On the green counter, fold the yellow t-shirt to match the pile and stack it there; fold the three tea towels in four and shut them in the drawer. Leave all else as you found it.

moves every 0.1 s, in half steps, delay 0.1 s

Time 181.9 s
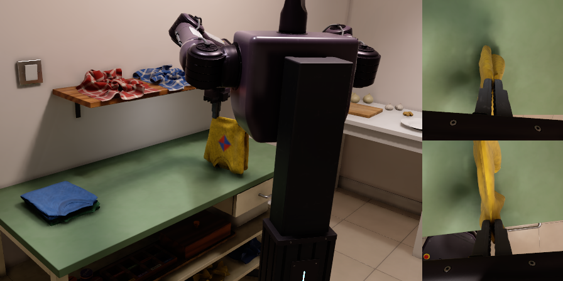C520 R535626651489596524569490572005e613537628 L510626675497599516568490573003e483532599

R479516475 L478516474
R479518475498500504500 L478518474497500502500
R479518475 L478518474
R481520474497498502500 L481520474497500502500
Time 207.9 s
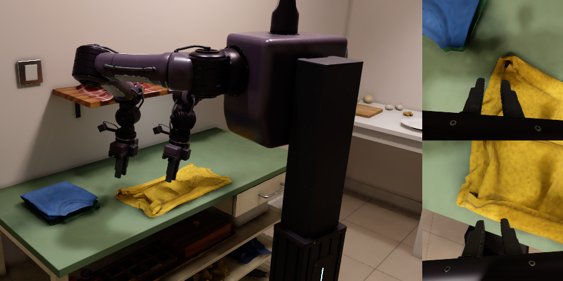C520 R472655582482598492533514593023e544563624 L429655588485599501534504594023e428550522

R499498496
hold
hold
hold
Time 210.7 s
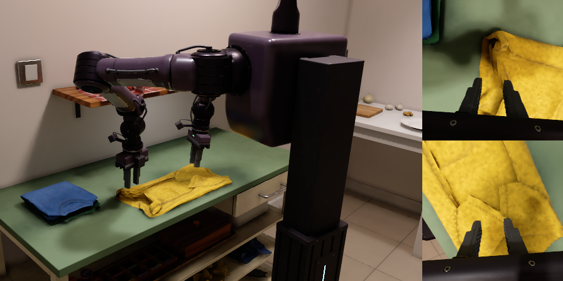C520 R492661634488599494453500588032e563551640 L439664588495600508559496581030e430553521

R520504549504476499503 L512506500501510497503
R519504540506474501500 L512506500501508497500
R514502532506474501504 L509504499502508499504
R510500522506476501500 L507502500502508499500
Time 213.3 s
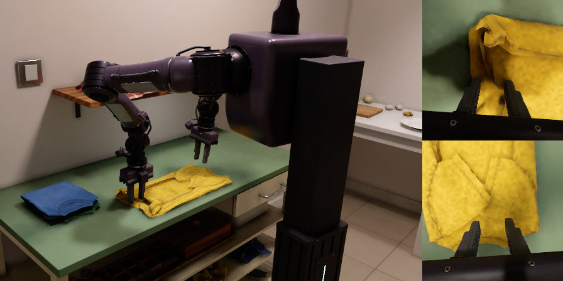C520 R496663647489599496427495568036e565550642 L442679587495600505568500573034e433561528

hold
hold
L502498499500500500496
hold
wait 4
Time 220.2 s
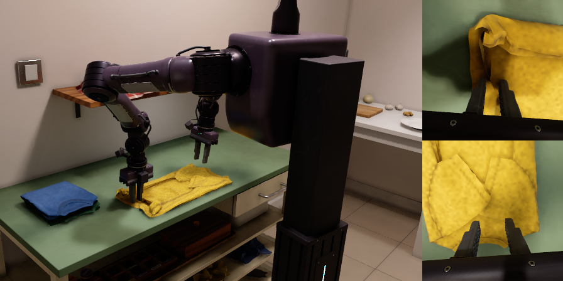C520 R496663647489599496427495568036e565550642 L442679588495600505568500573018e433561528

hold
hold
hold
hold
hold
hold
hold
hold
hold
hold
hold
hold
hold
hold
hold
hold
hold
hold
hold
hold
hold
hold
hold
hold
hold
hold
hold
hold
hold
hold
hold
hold
hold
hold
hold
hold
hold
hold
hold
hold
hold
hold
hold
hold
hold
L502498499500500500496
hold
L502498499501500502496
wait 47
L502498499500500500493
L502498499500500500493
L502498499500500500493
hold
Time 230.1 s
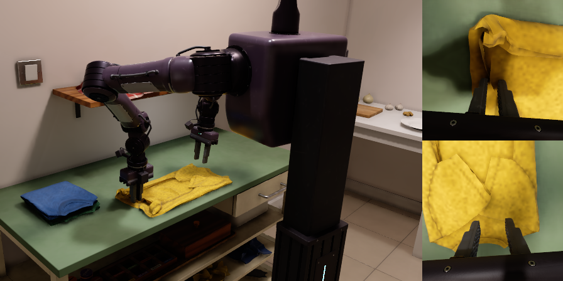C520 R496663647489599496427495568036e565550642 L442679588495600505568500573014e432561528

hold
L502500499498500501495
hold
L501500497500500500500
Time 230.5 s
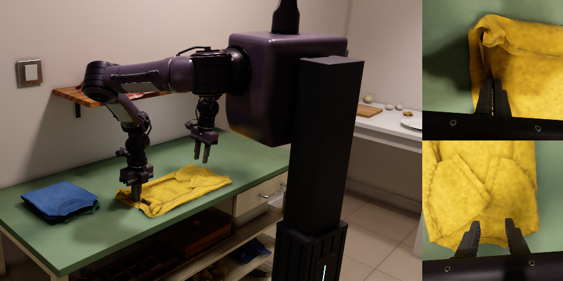C520 R496663647489599496427495568036e565550642 L442679588495600505568500573001e433561528

hold
hold
hold
hold
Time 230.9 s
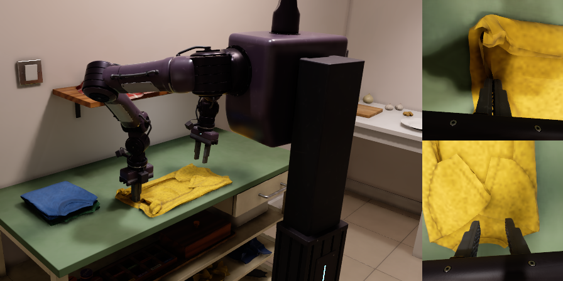C520 R496663647489599496427495568036e565550642 L442679588495600505568500573001e433561528

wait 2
L501492497
L499484496
L499480496
L499480496
L496486493
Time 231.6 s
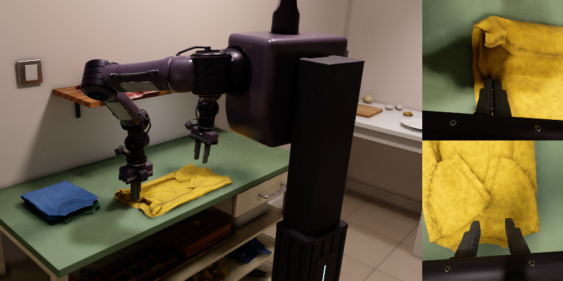C520 R496663647489599496427495568036e565550642 L442676587495600505568500573001e432559527

L495490489
L493494486
L492496484
L492496484
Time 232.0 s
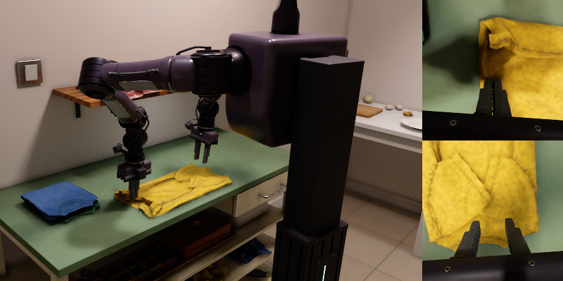C520 R496663647489599496427495568036e565550642 L440674585495600505568500573001e431558524

L492498484
L493500486
L491502487
L491506487
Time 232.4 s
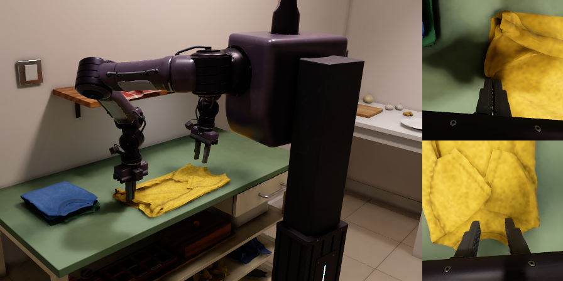C520 R496663647489599496427495568036e565550642 L438674582495600505568500573001e430557521

L493508486
L495506489
L497504492
hold
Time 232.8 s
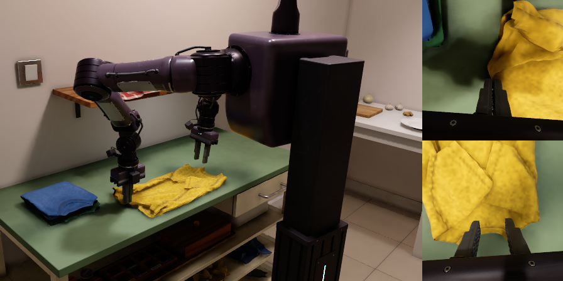C520 R496663647489599496427495568036e565550642 L436676579495600505568500573001e430558519

hold
hold
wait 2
L502500499
L502502499
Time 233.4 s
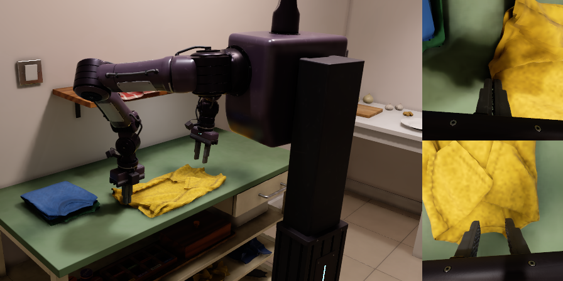C520 R496663647489599496427495568036e565550642 L436676579495600505568500573001e430558519

L502504499
L499504498500500500510
L501502497500500500508
L501500497
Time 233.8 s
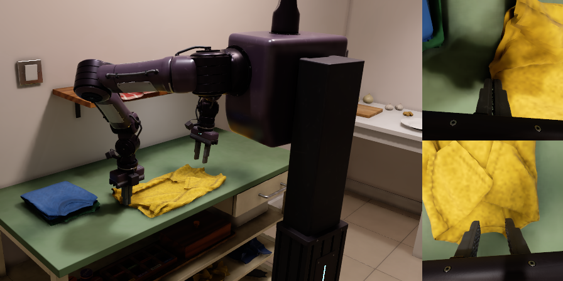C520 R496663647489599496427495568036e565550642 L435677579495600505568500573001e430559519

hold
L502498499500500500507
L502498499
L501498497500500500513
L497496495
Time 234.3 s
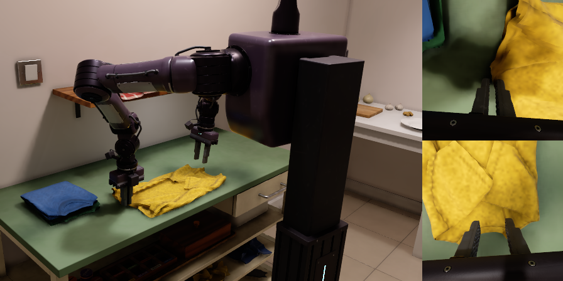C520 R496663647489599496427495568036e565550642 L435677579495600505568500573009e430559519

L496496493501500502513
L493494490
L493492490500498500500
L495488496500494500500
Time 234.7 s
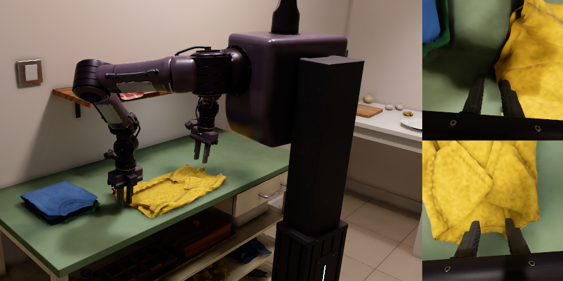C520 R496663647489599496427495568036e565550642 L434677577495600505568500573024e429558517

L497484502500488500504
L496474505502482499500
L497466507502478499500e498484501
L497464509500478500500
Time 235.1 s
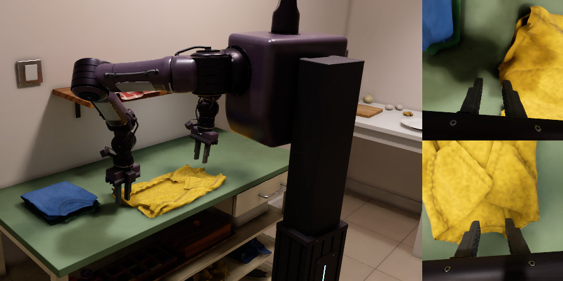C520 R496663647489599496427495568036e565550642 L432673577495600505561499579028e429557516

L496466512500478500503
L496474512501474497500
L498482511502470496500
L498486511502468496500
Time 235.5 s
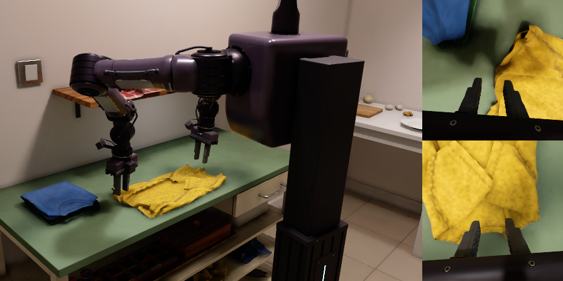C520 R496663647489599496427495568036e565550642 L431666580495600505546498589031e429554516

L496486512502466496500
L497486514502464496500
L500488514502464496503
L499488517501464497500
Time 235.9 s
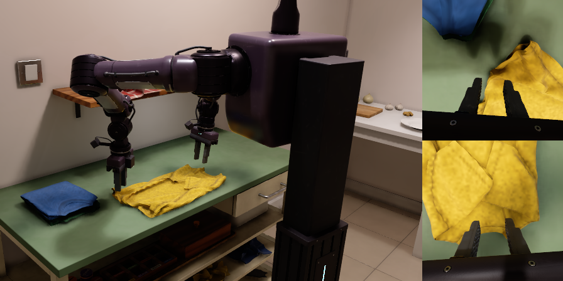C520 R496663647489599496427495568036e565550642 L430664583497600506521495598031e429555516

L499490517501464497504
L499490517503464498500
L499490517503464498500
L500490514502464496500
